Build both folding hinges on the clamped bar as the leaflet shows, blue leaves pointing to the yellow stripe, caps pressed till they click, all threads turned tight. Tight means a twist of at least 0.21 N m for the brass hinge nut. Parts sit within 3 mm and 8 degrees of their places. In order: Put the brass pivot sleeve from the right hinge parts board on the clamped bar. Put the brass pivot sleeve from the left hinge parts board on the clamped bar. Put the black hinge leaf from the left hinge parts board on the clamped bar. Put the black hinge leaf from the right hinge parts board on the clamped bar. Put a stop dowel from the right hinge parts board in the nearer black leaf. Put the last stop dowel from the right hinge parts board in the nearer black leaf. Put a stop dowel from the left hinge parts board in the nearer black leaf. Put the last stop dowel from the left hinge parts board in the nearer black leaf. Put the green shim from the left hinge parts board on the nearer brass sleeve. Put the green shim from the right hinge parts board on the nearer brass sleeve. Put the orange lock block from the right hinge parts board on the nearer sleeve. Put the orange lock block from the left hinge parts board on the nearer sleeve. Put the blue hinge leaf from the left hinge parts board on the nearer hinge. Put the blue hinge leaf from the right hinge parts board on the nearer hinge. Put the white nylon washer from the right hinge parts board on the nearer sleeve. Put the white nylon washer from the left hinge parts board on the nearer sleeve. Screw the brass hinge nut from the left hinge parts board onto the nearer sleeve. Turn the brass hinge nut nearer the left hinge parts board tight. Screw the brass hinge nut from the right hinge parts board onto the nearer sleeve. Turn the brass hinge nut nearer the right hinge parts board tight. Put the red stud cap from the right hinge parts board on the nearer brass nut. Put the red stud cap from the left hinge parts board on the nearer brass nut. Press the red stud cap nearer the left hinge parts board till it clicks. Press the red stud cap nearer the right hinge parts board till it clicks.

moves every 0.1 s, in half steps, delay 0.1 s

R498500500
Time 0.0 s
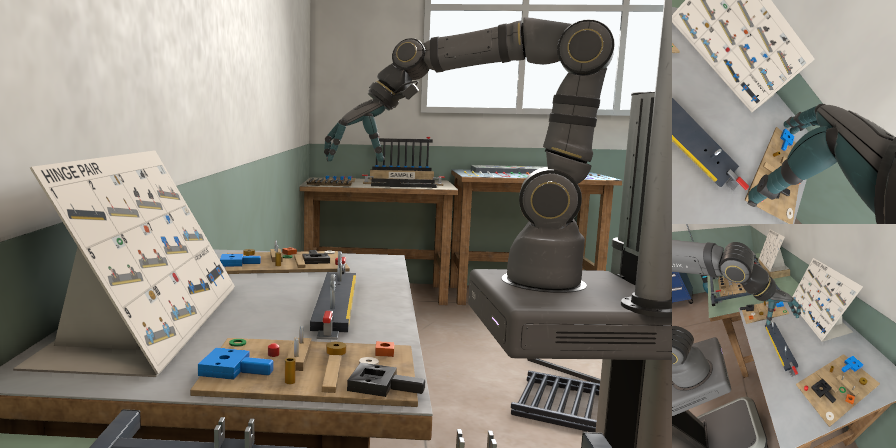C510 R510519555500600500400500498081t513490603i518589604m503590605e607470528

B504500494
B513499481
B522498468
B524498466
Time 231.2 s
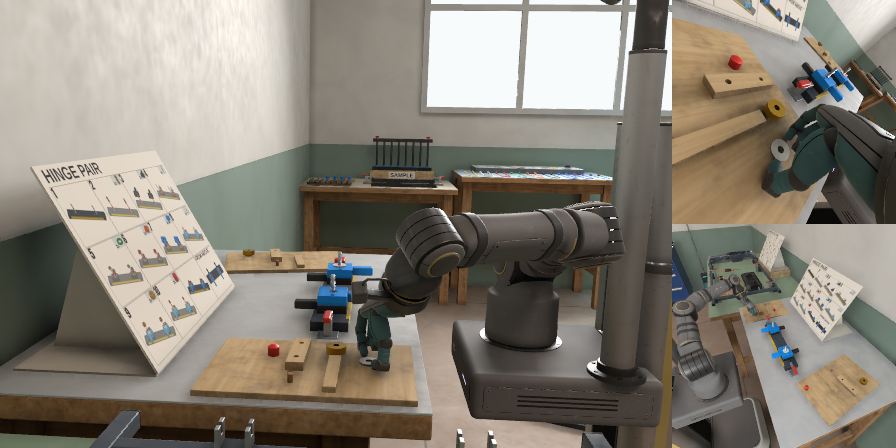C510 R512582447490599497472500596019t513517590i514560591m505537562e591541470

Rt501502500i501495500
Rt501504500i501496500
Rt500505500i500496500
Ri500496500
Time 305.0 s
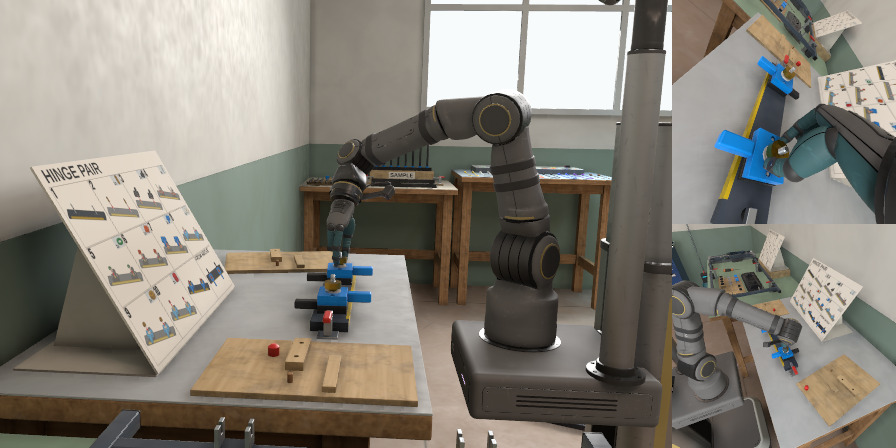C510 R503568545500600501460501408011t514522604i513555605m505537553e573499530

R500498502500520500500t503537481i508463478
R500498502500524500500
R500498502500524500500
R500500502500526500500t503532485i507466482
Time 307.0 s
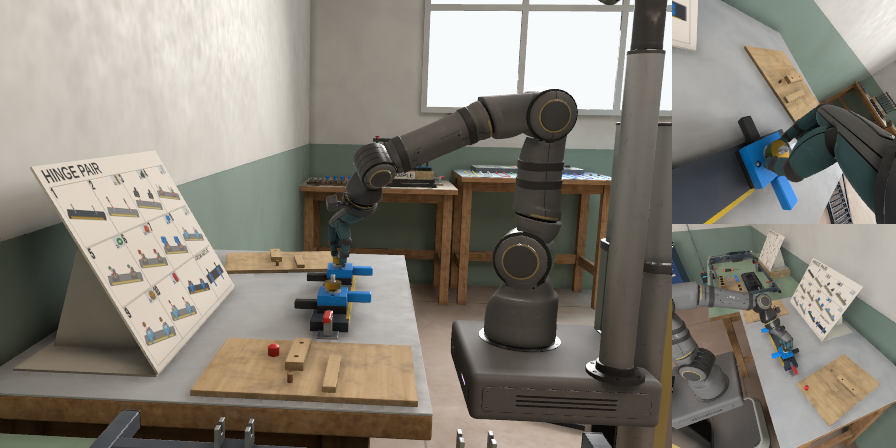C510 R503568545499600500466500594010t514523604i513555605m505537553e589497527

R502498500502592500500
Rt503531486i507466482
Rt502529487i506468483
Rt503533485i507465481
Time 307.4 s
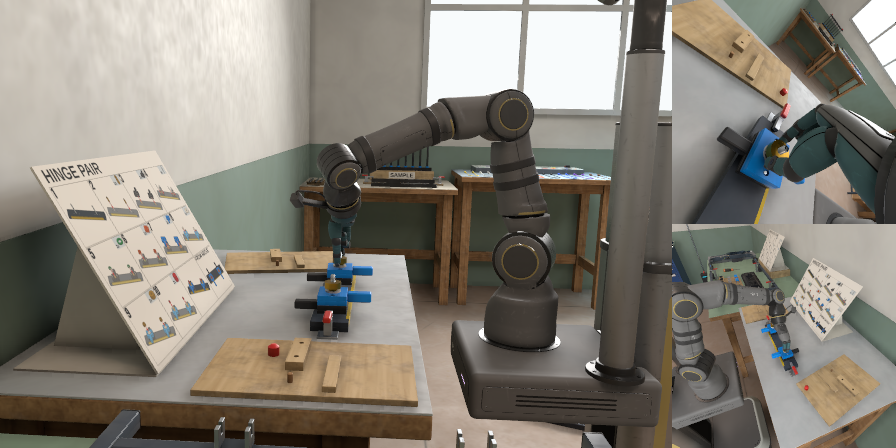C510 R503568545499600501521499598011t514523604i513555605m505537552e574498533

Rt503536481i508462477
hold
Rt501523491i504475489
R502500500t500504499i500495499
Rt500499500i500501500
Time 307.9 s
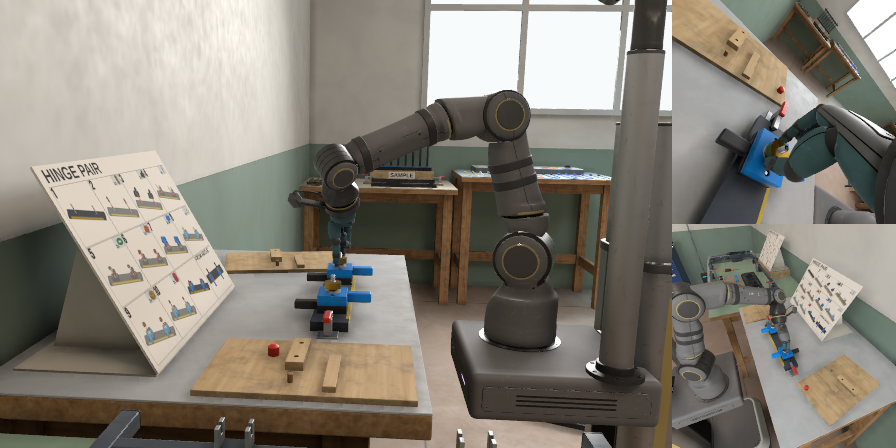C510 R503568545499600501523499597011t514523604i514555606m505537552e573499533

Rt500498500i499501500
Rt500498500i500501500
Rt500498500i500501500
Rt499494500i500506499m500499503
Rt499491500i500511499m500499506
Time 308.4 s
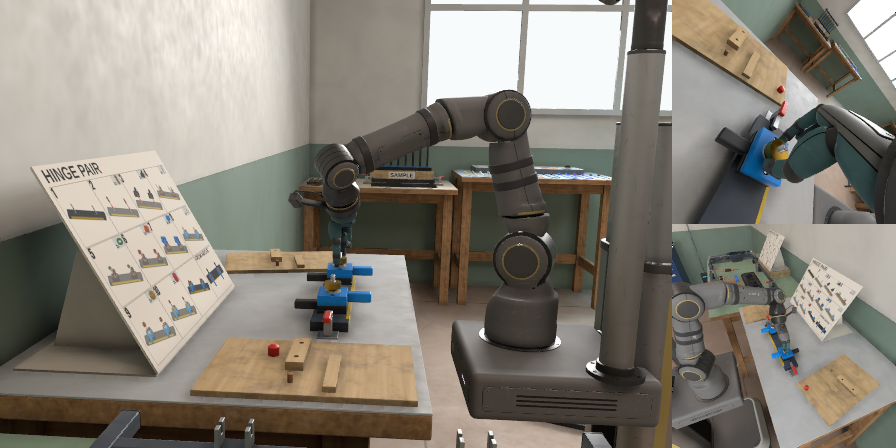C510 R503568545499600501523499597015t514520604i513558606m505537552e574499533

Ri500509499m500499507
Rt499496500i500505500
Rm500500504
Ri500499500m500500503
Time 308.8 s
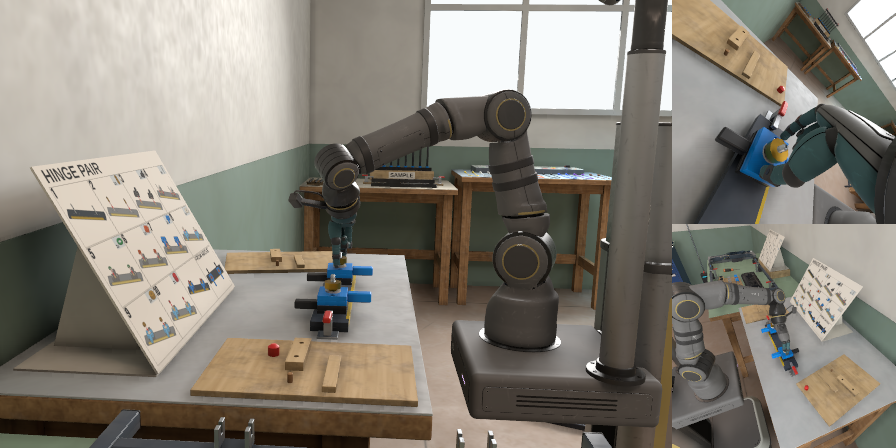C510 R503568545499600501523499597027t513512604i513568605m505536559e574499533

Ri500499500
hold
R498500502500492500500
R498500502500470500500
R498500502500442500500
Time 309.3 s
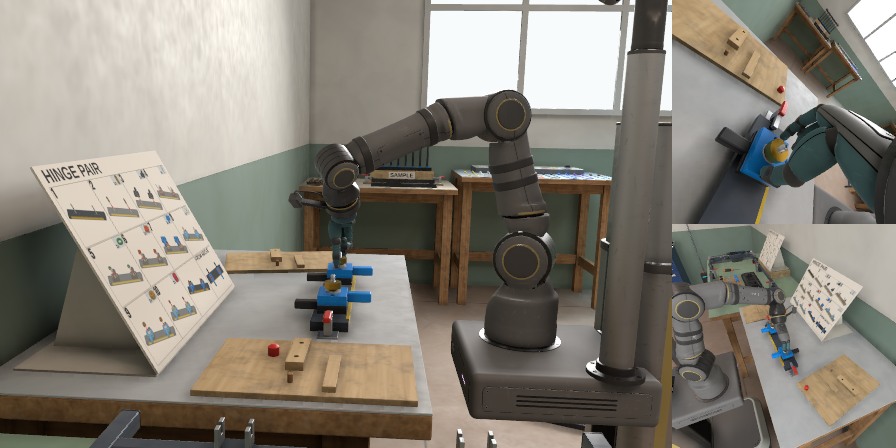C510 R503568545499600501522499598027t513512604i513567605m505536562e574499533

R500498500500410498500
R500498500500390498500
R500498500500378498500
R500498502500376500500
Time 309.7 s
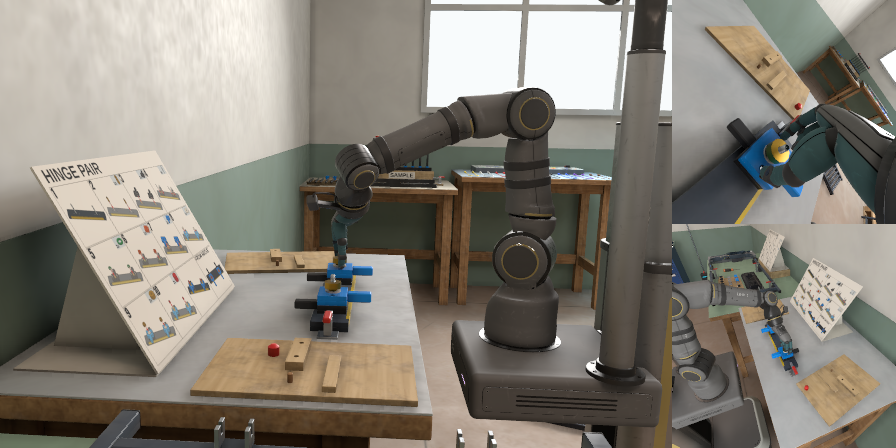C510 R503568545500600500480500598027t513512604i513567605m505536562e585497528

R500498502500374500500
R498498502500374502500
R498498500500374502500
R497496503500374502500
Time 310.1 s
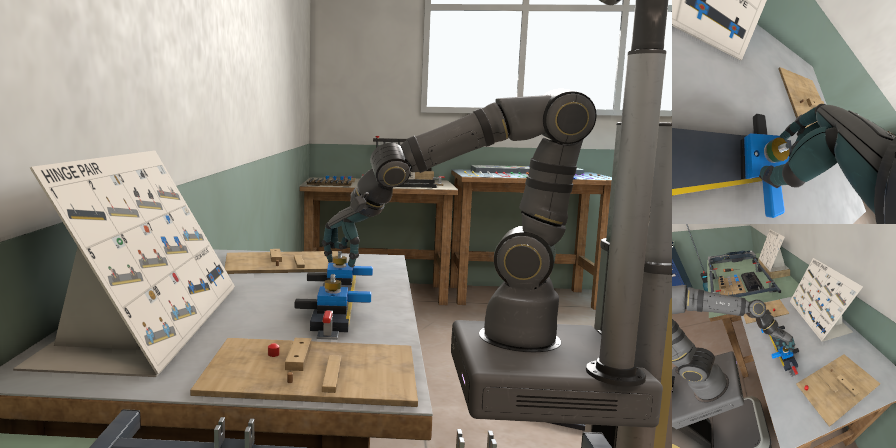C510 R503568545501600500421501561027t513512604i513567605m505536562e600498525

R497498503502372502500
R497500505502372500500
R499502504500372500500e459500579
R498502502500374500500
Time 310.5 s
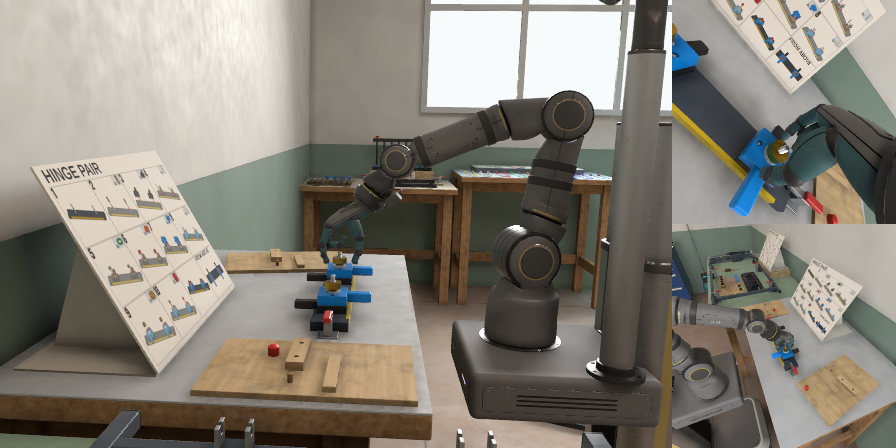C510 R503568545501600500400501493027t513512604i513567605m505536562e603499538

R498502502500374500500
R498500502500380500500
R497498503500394502500
R496496501499418504500
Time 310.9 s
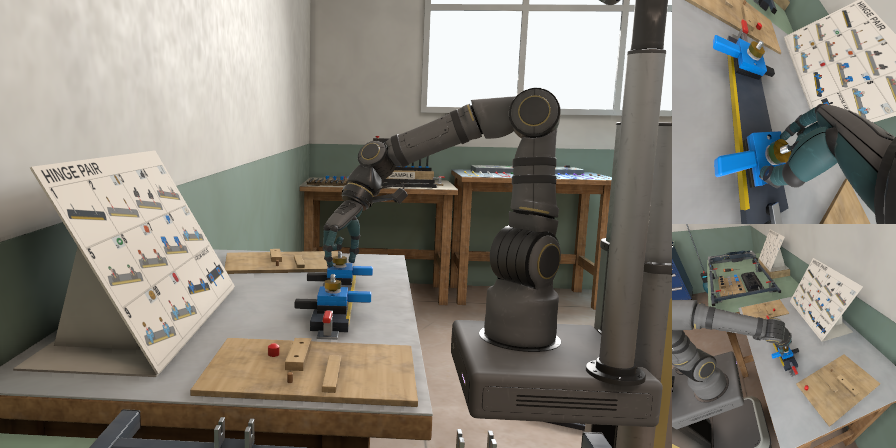C510 R503569545502600500429502429027t513512604i513567605m505536562e589498542

R496496501498450502500
R498498500498476500500
hold
R502502500500498500500
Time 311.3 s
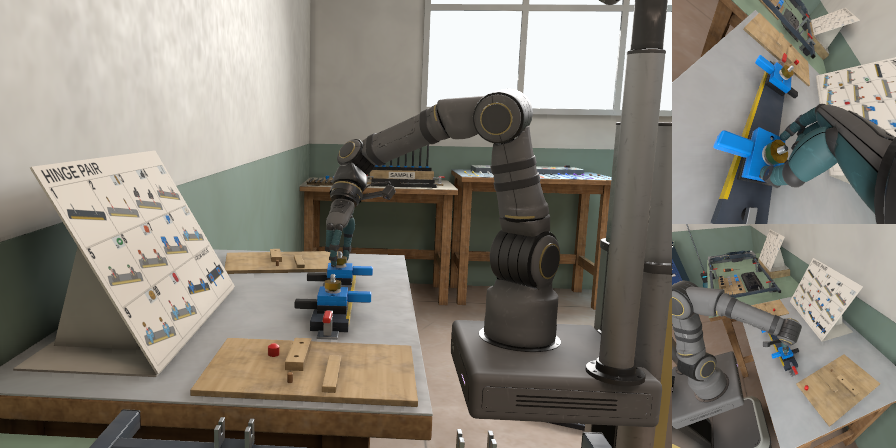C510 R503568545500600500459500409027t513512604i513567605m505536562e574499530

hold
R500500502
hold
hold
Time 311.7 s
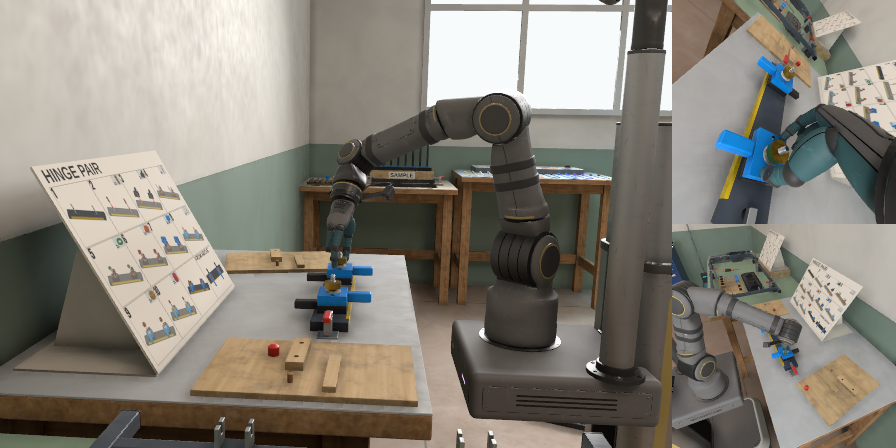C510 R503568545500600500460500408027t513512604i513567605m505536562e574499530

Rt500504500i500496500
Rt500505500i500495500
hold
Rt500504500i500495500
Rt500503500i500496500
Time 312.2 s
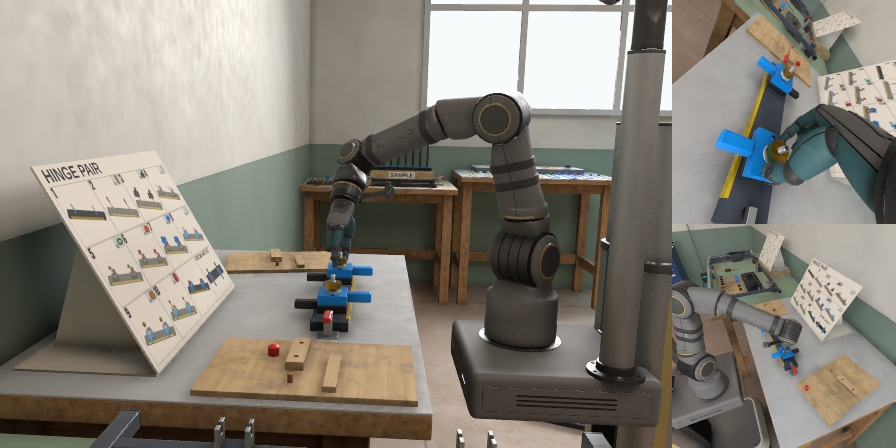C510 R503568545500600500460500408021t513516604i513563605m505536562e573499530

Rt500503500i500496500
Rt500503500i500496500
Rt500503500i500495500
Rt500503500i499500500
Rt500504500i500501500
